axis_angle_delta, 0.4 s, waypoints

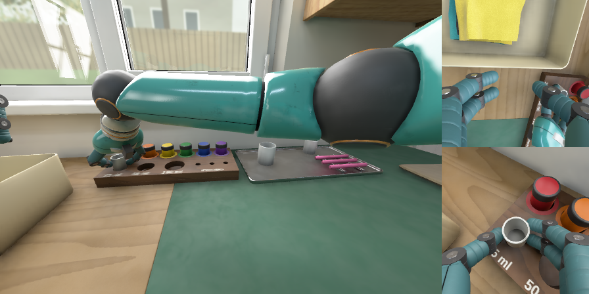R 595 173 56, 58 41 -71, 58 -81 0, 26, tips 0 -22 146, 12 22 147, -12 21 147. L 446 264 163, 18 -1 -98, 98 0 18, 42, tips 0 30 145, 12 -29 147, -12 -29 147. Base. Head -12 22. Camera 199 -19 234, 91 -19 -37, -21 -98 0

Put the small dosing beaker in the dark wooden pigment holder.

right position: 0.0 0.0 0.0; gripper: 3.6; thumb: 0.0 -0.6 0.0; index: 0.0 0.6 0.0; middle: 0.0 0.6 0.0
left gripper: 4.2; thumb: 0.0 0.0 0.0; index: 0.0 -0.1 0.0; middle: 0.0 0.0 0.0
base: 0.0 0.0 0.0
head: 0.0 0.1
